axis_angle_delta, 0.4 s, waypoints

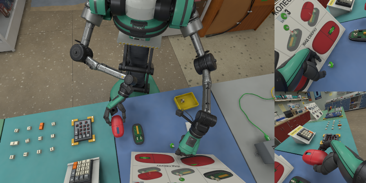R 574 -34 916, 71 27 -65, 35 -94 -1, 53, tips 15 13 124, 24 80 125, 6 81 125, -10 43 56, -22 42 51. L 645 292 893, -1 -1 -100, -94 35 0, 22, tips 15 -21 125, 15 -73 126, 7 -44 75, -10 -40 66, -22 -39 60. Base. Camera 794 80 1670, -48 -4 -88, -15 99 3

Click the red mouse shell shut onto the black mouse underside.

right position: 0.0 0.0 0.0; gripper: 3.9; thumb: 0.1 2.9 -0.6; index: -0.1 -1.5 -0.2; middle: 0.0 -1.6 -0.4; ring: 0.0 -0.1 0.0; little: 0.1 -0.1 0.1
left position: -0.9 -2.4 -1.2; rotation: -0.61 0.55 -0.56 0.1; gripper: 2.2; thumb: 0.0 0.0 0.0; index: 0.0 0.0 0.0; middle: 0.0 0.0 0.0; ring: 0.0 0.0 0.0; little: 0.1 0.1 0.0
base: 0.0 0.0 -0.1
